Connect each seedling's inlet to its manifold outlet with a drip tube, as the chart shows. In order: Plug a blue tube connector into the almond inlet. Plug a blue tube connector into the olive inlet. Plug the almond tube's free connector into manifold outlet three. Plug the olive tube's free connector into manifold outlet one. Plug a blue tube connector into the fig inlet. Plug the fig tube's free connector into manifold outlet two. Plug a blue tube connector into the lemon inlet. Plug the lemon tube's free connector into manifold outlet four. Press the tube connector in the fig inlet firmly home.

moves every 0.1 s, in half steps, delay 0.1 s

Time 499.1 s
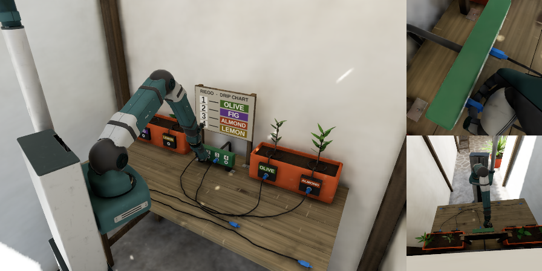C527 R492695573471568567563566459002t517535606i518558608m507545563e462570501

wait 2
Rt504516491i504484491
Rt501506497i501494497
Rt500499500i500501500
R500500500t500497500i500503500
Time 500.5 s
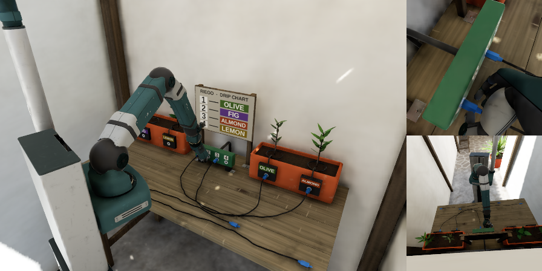C527 R493691570472568568562566458016t517526607i517568608m507544573e462567499

R469430437500496498500
R440450461503484494500
R420474483504472491500
R413494500504464489500
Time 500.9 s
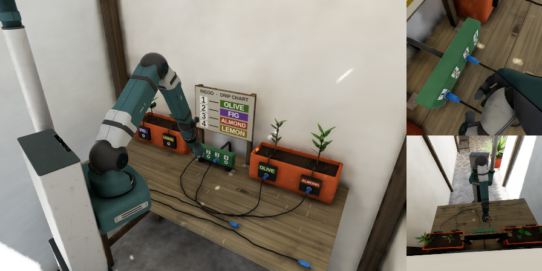C527 R483679559469568566568565466015t518526607i517568608m507544574e456551490

R411500508506462489500
R413502510506464487500
R413502510508464487500
R413504508508464487500
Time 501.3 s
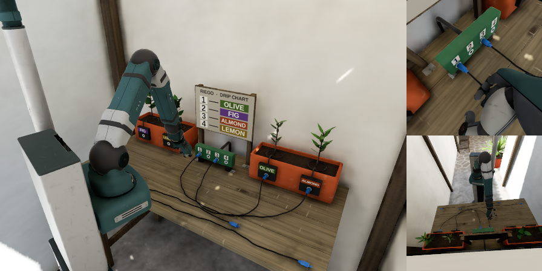C527 R467679560459568561579560485015t518526607i517568608m507544574e451550491

R413504508506464487500
R413502510506464487500
R413502510508464487500
R413502508508464487500
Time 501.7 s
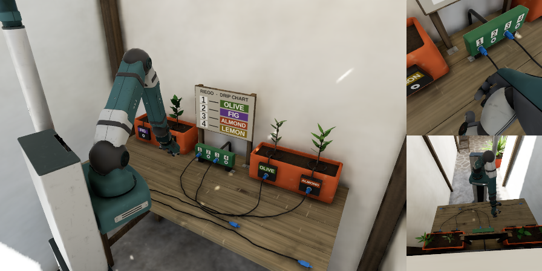C527 R450680562451569553584553510015t518526607i517568608m507544574e443550493

R413502508508464487500
R413502510508464487500
R411502508510464488500
R411502508510464488500
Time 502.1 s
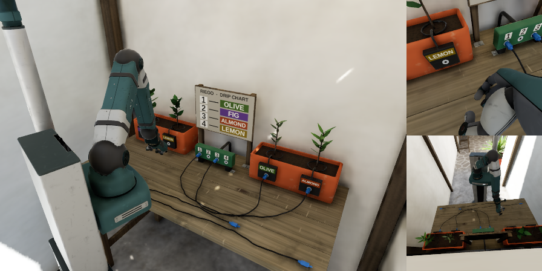C527 R433681563445571543583543534015t518526607i517568608m507544574e435550496

R413502508510466488500
R413502510510466488500
R411502508512466488500
R409502508512464488500
